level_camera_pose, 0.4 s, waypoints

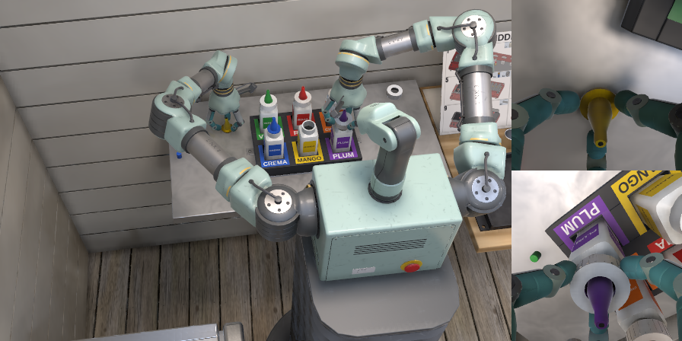R 216 1338 1125, 0 100 1, -53 -1 85, 41, tips 0 -27 146, 28 14 146, -22 15 144. L -118 1469 1224, 0 100 0, 82 0 -58, 34, tips 0 26 147, 21 -12 146, -22 -13 147. Base. Camera 1497, -2 81 58, 100 2 0
R554834531500600501447499585041t500500500i500500500m500500500 L470867556500600500582500442034t500500500i500500500m500500500 B500500500

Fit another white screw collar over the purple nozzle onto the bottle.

R554836531500600500547500588026t500528486i466482480m529481483 L470867556500600500582500442035
